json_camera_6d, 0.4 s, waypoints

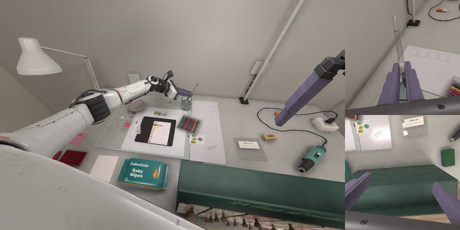R 302 28 258, 0 66 75, 93 27 -24, 128. L 105 -127 763, 81 10 57, 35 71 -62, 11. Base. Head 21 49. Camera 611, 0 -66 -75
{"right": {"position": [0.302, 0.028, 0.258], "rotation": [0.359, -0.700, 0.617, 0.933, 0.269, -0.237], "gripper": 0.128}, "left": {"position": [0.105, -0.127, 0.763], "rotation": [0.468, -0.702, -0.538, 0.348, 0.705, -0.618], "gripper": 0.011}, "base": [0.000, 0.000, 0.000], "head": [0.365, 0.851]}

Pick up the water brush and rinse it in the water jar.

{"right": {"position": [0.302, 0.028, 0.258], "rotation": [0.359, -0.700, 0.617, 0.933, 0.269, -0.237], "gripper": 0.128}, "left": {"position": [0.095, -0.107, 0.782], "rotation": [0.490, -0.655, -0.575, 0.319, 0.749, -0.581], "gripper": 0.009}, "base": [0.000, 0.000, 0.000], "head": [0.364, 0.850]}
